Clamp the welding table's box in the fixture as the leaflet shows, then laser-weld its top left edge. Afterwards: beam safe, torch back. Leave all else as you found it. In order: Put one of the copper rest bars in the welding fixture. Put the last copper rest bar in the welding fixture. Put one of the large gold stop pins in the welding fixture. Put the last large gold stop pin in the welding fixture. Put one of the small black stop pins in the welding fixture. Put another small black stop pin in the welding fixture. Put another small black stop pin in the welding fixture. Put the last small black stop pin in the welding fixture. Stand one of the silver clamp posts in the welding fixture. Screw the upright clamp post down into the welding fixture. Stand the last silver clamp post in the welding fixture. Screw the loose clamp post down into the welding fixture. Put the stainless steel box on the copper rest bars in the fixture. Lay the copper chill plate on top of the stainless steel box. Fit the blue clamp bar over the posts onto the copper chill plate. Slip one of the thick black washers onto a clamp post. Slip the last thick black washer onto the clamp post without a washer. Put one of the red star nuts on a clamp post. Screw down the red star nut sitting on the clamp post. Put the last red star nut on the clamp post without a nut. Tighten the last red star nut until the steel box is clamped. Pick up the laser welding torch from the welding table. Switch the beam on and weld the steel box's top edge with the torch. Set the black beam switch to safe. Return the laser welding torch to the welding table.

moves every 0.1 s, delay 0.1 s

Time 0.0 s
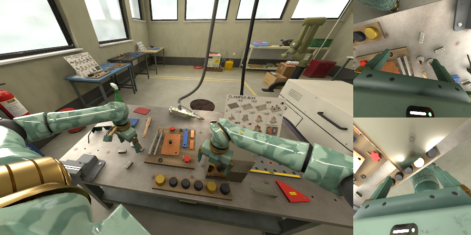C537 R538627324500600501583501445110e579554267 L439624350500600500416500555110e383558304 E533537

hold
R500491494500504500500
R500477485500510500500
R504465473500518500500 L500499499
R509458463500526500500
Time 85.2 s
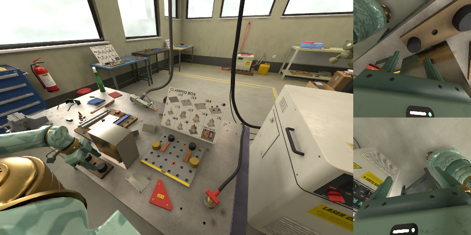C536 R624594203500600500415500448110e596516140 L402633333533594510471500596065e369544268 E533537

hold
L501509501500497500500
L501518501500494500500
L501522502500493500500
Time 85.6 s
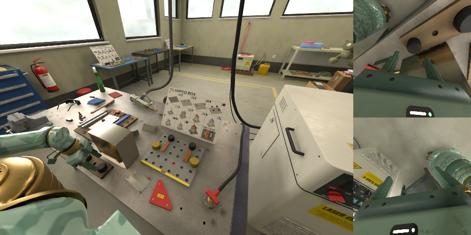C536 R624594203500600500415500448110e596516140 L402637334532594511467500595065e369545269 E533537

L501521501500494500500e501509507
L500520500e501510506
L500517500e501509505
L500510500e501505505
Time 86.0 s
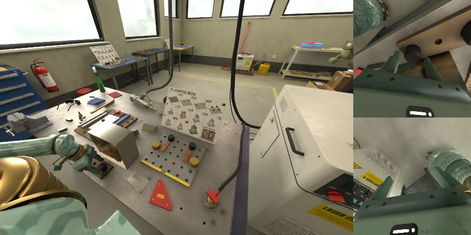C536 R624594203500600500415500448110e596516140 L402646334532594513462500593065e369549272 E533537

L500504500
hold
hold
L500499500500499500469
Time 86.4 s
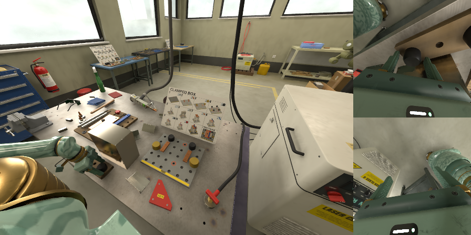C536 R624594203500600500415500448110e596516140 L402647334532594513462500593065e370550273 E533537

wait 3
L500500499
hold
hold
L500489500
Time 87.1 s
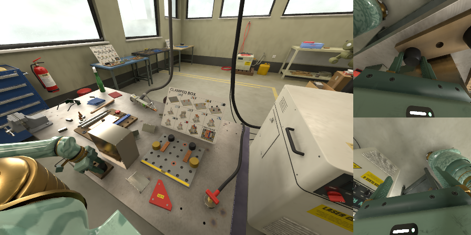C536 R624594203500600500415500448110e596516140 L402647334532594513462500592044e370549273 E533537

L500476498500502500500
L504460489500508500500
L510450479500515500500e498479473
L523448473500522500500
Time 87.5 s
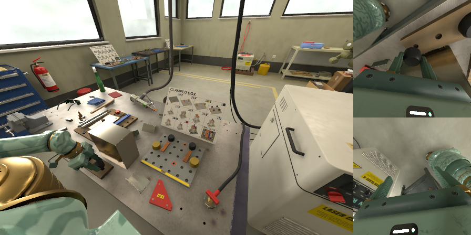C537 R625594203500600500415500448110e596516140 L404632329532594509472500596044e369542265 E533537

L536453473500527499500
L549462479500529499500
L558471487499528499500e502496524
L564480494499525499500e503506540
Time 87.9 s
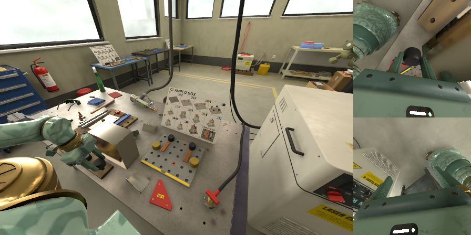C536 R624594203500600500415500448110e596516140 L423616321533594496511500599044e369536266 E533537

L566486499500523499500e507512552
L567493502500523499500
L566498505500523499500
L565504507500524499500
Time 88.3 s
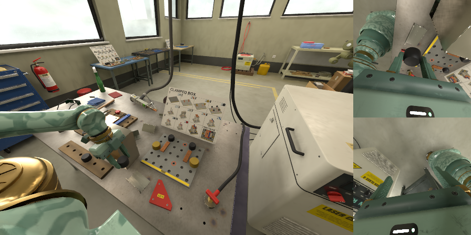C537 R624594203500600500415500448110e596516140 L450613321530594485544501590044e375542292 E533537

L564510509500524499500
L563516511500524499500
L560521513501524499500
L557527515501524499500e562522549
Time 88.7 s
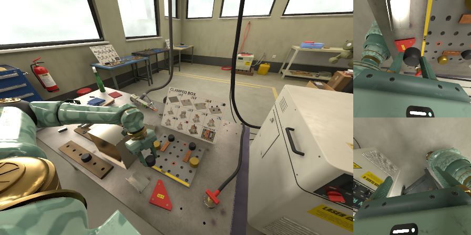C537 R624594203500600500415500448110e596516140 L476620325523594475572501569044e396552320 E533537

L554532517501523499500
L550536519501522500500
L546537519501521500500
L537536516501517499500
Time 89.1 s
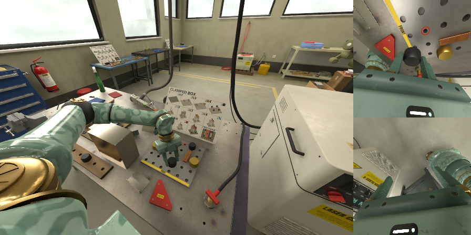C537 R624594202500600500415500448110e596516140 L498634332514594468591501542044e424561334 E533537

L526531513501513499500
L513518508
L504506504501502500500
L499500502
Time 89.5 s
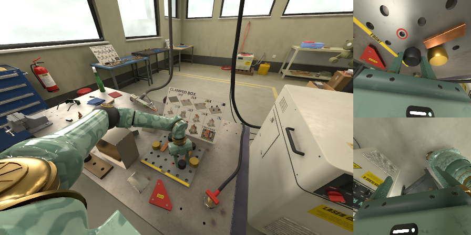C537 R624594203500600500415500448110e596516140 L506643336510594467595500531044e435566335 E533537

hold
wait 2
L499499500
L498501501
L498503501
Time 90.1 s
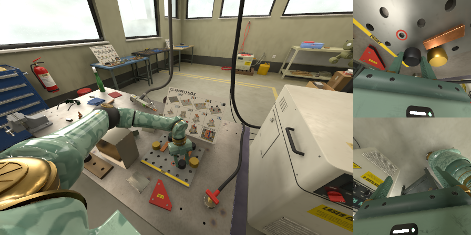C537 R624594203500600500415500448110e596516140 L505644336510594468595500531044e435566335 E533537

L499503500
L501502498
L500502499
L500502500
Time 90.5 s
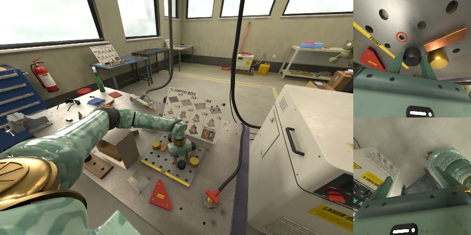C537 R624594203500600500415500448110e596516140 L505645336510594468595500531044e435567335 E533537

L499504501
L498506500
L498506501
L499504501
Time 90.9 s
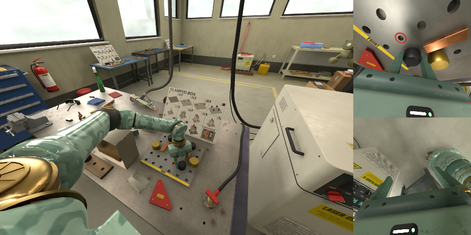C537 R624594203499600500415500448110e596516140 L505647336511594467595500531044e435568335 E533537

hold
hold
L498501501
hold
L498502500500500500511
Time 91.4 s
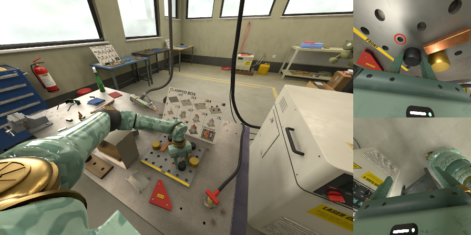C536 R624594203500600500415500448110e596516140 L505648336511594467595500531044e436568335 E533537

hold
L499500500
hold
L500496500
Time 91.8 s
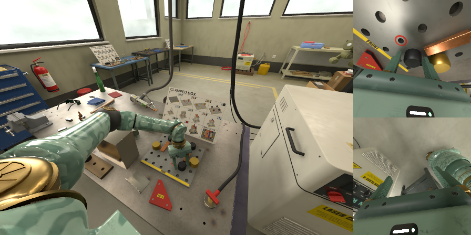C536 R624594203500600500415500448110e596516140 L505648336511594467595500531055e436568335 E533537

L500485500
L497472498500501500509
L481467490502504500500
L463469481503507501500
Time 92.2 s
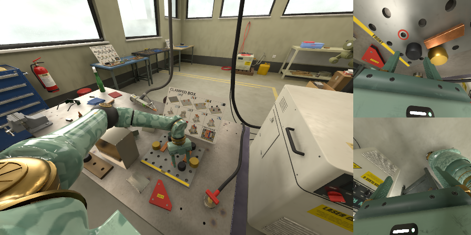C537 R624594203499600500415499448110e596516140 L502639334510594468596500528064e430563335 E533537

L449473478504509501500
L442476479504511501500
L437478482504511502500
L437478487503511502500
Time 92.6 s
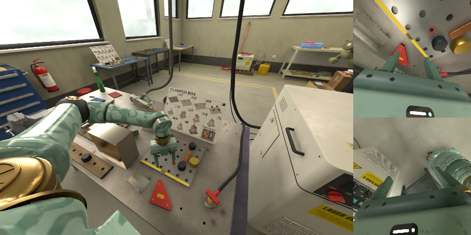C537 R624594203499600500415500448110e596516140 L479628326505596474599499515064e408554329 E533537

L436477491503510501500
L435477494503510501500
L436478498503510501500
L435478501503510501500
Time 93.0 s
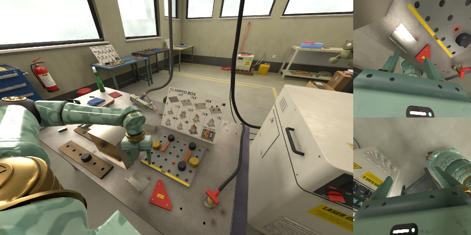C536 R624594203499600500415500448110e596516140 L453619324501598479600499500064e387547311 E533537

L435481504504511501500
L434486507505512501500e470493445
L433494511505512501500e477493449
L434500515505512500500e485493457
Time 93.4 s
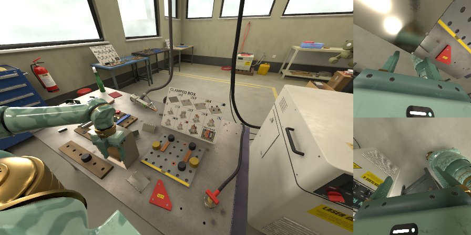C536 R625594203500600500415500448110e596517140 L426613327499599486599499484064e373544288 E533537

L434507518505512500500e490493465
L436513520504511500500e494497476
L438519522504511500500
L440524524505511499500
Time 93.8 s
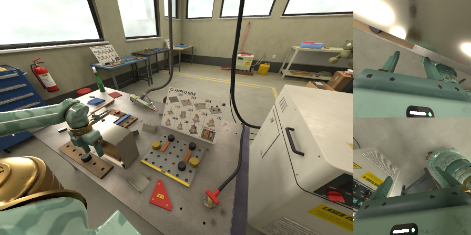C536 R625594203500600500415500448110e596516140 L400618335498600492595499468064e370542277 E533537

L442529525505510499500e500507502
L446531525504509500500e502509509
L453529523504508500500e504509516
L462524519503507500500e504510515
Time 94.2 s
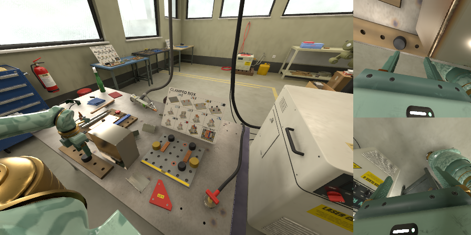C536 R624594203500600500415500448110e596516140 L378630345500600498590499456064e371545281 E533537

L478514512e503506510
L491505505
L497501501501501501500
L499500500
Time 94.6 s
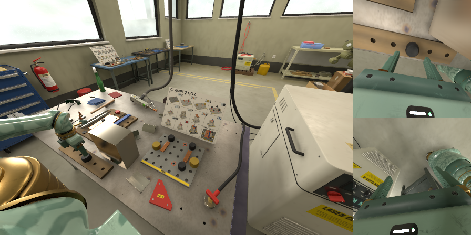C536 R624594203500600500415500448110e596516140 L372634348500600499588500453064e372547284 E533537

hold
hold
L500509500
L500518501
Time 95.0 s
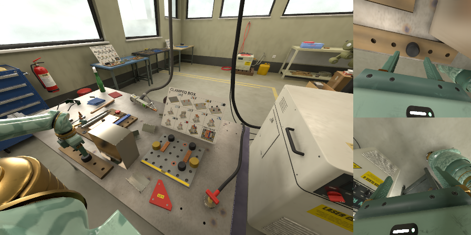C536 R624594203500600500415500448110e596516140 L372636348500600500588500452064e372547284 E533537

L500522501
L500521500
L500520500
L500517500
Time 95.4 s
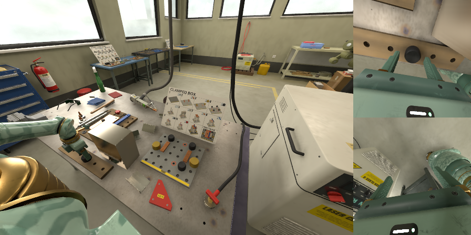C536 R625594203500600500415500448110e596516140 L372645349500600500588500453064e374549289 E533537

L500511500
hold
hold
hold
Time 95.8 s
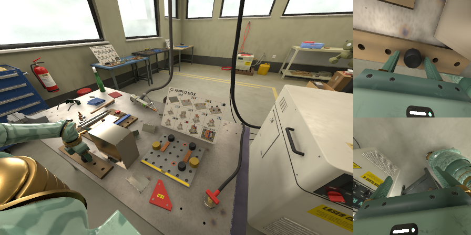C536 R625594203500600500415500448110e596516140 L372648349500600500588500452064e375550291 E533537

hold
L500500500500500500469
hold
hold
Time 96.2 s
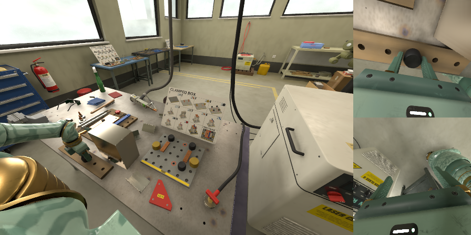C536 R624594203500600500415500448110e596516140 L372648349500600500588500452044e375550291 E533537

L500500500
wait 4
L500501500
hold
hold
L501490500e497501491
L500477499
L498459494500501499500
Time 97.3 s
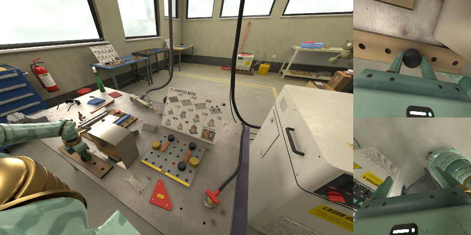C537 R625594202500600500415500448110e596516139 L373644348500600500588500452045e374549287 E533537

L497446489500503500500
L503438486500505500500
L513438486500507500500e494481471
L528443487500507500500e497483478
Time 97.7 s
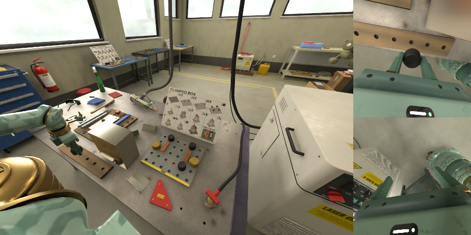C537 R625594203500600500415500448110e596516140 L374620343500600501584501446045e370542275 E533537

L540449488499507499500e499485485
L550456490499506499500e500489494
L556462492499506499500e501492503
L559470494500505500500e502496512
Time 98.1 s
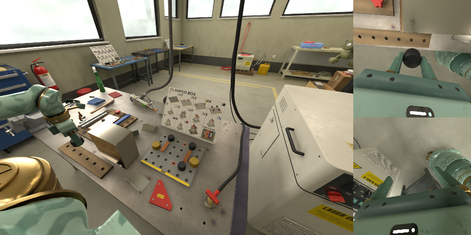C536 R625594203500600500415500448110e596516140 L393601339500600501579500439045e370537271 E533537

L563475496500505500500e504501523
L566480497499506499500
L567486499499507499500
L567496501500507499500
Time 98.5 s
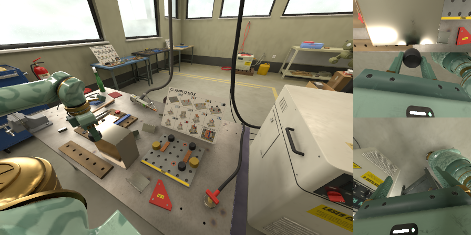C536 R625594203500600500415500448110e596516140 L420592338499600500574501433045e372537284 E533537

L566506504500507499500
L563518507500508499500
L560528510500508499500
L553538513500507499500
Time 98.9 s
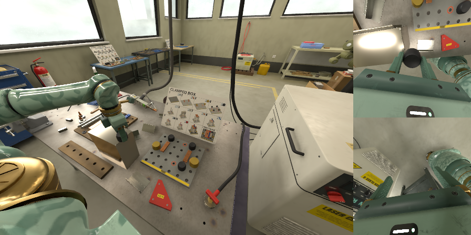C537 R624594203500600500415500448110e596516140 L446599341500600500566501425045e383543306 E533537

L547545514500507499500
L540551515500507499500
L534554516500506499500
L529556517501505500500e532524523
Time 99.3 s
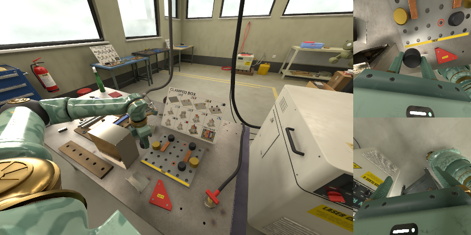C537 R624594203500600500415500448110e596516140 L463620347500600499559499419045e397554320 E533537

L525556517501505500500e531524519
L519551514501504499500e527523513
L513542510500503499500
L507524505
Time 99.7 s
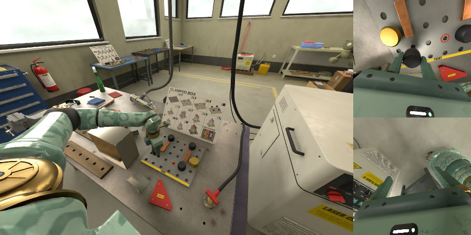C537 R624594203500600500415500448110e596516140 L471642354500600499555500416045e408564326 E533537

L503508501501501500500
hold
hold
L500499500
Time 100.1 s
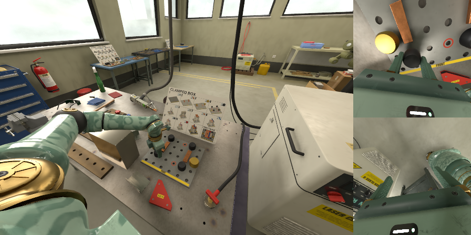C537 R625594203500600500415500448110e596516140 L472645354500600500554500416045e409565327 E533537

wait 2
L501501499
L502503499
L502503499
L500502499
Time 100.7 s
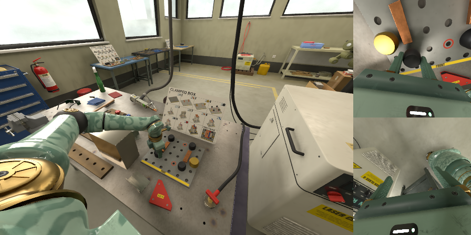C537 R624594203500600500415500448110e596516140 L472646354500600500554500416045e410566327 E533537

L499502499
L499501500
L500502500
L500503500
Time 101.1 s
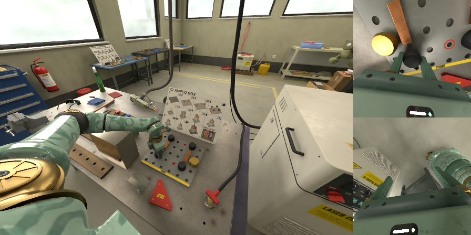C537 R625594203500600500415500448110e596516140 L472647354500600500554500416045e410566327 E533537

L500504500
L500504500
L500503500
hold
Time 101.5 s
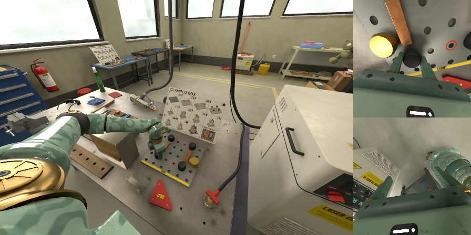C536 R625594203500600500415500448110e596517140 L472649354500600500554500416045e411567327 E533537

hold
L501501500500500499511
hold
hold
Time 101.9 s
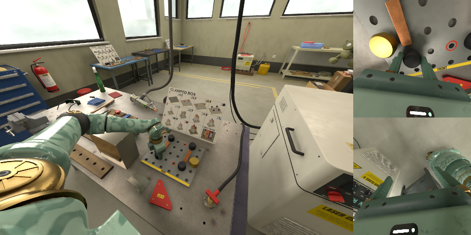C536 R625594203500600500415500448110e596517140 L472649354500600500554500416056e411567327 E533537

L499497499
L499485499
L500470500
L500456500
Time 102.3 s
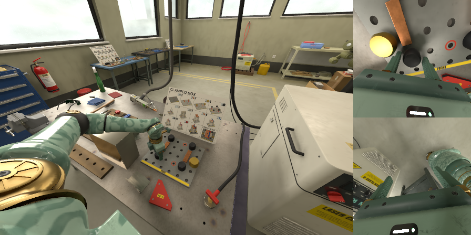C537 R625594203500600500415500448110e596516140 L472645354501600500554500416056e409564327 E533537

L500446500
L499441500
L500439500
L500440500
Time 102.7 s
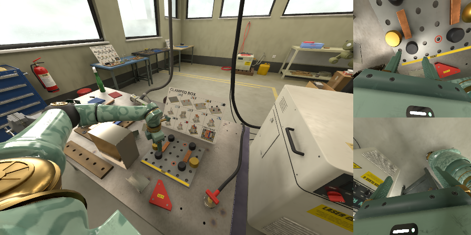C536 R625594203500600500415500448110e596517140 L472623354501600501554500416056e405556327 E533537

L500442500
L500451500
L500462500
L500479500
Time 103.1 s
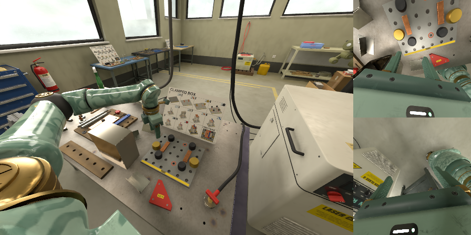C536 R625594203500600500415500448110e596517140 L472600354501600501554500416056e405549327 E533537

L500492500
hold
hold
hold
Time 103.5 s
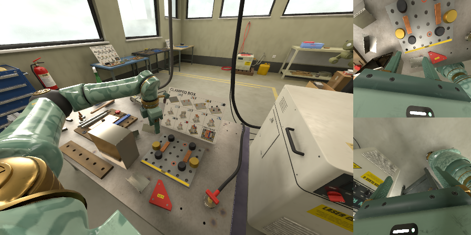C537 R624594203500600500415500448110e596516140 L472597354501600500554500416056e405548327 E533537

B499504498
B498510497
B496515495
B495520493
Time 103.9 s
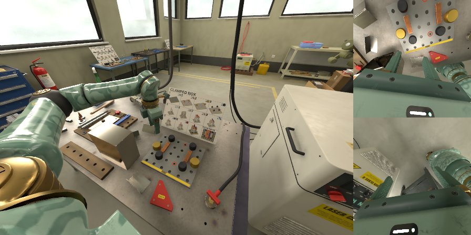C537 R624594203499600500415499448110e596516140 L472597354500600500554500416056e405548327 E533537

B494525491
B493529490
B491534488
B490538487
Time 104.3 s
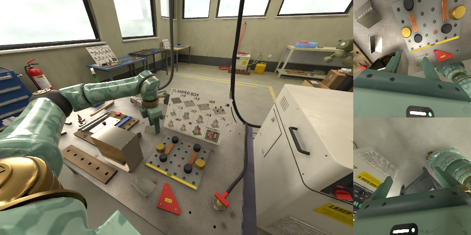C536 R624594203499600500415499448110e596516140 L472597354500600500554500416056e405548327 E533537

B490542485
B489545484
B488548483
B488550483
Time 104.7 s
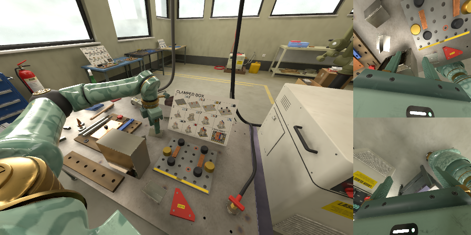C537 R624594203499600500415499448110e596517140 L472597354500600500554500416056e405548327 E533537

B488552482
B487554481
B487554481
B487555481
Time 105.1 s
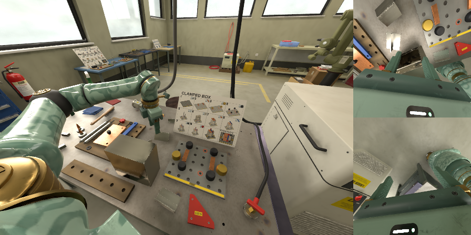C536 R624594203499600500415500448110e596516140 L472597354501600500554500416056e405548327 E533537

B487555481
B487554481
B487553482
B487551483
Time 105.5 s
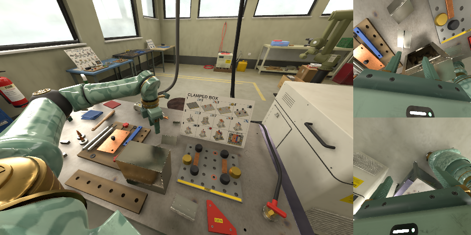C537 R625594203500600500415500448110e596517140 L472597354501600500554500416056e405548327 E533537

B488549483
B489546483
B490544485
B490540486
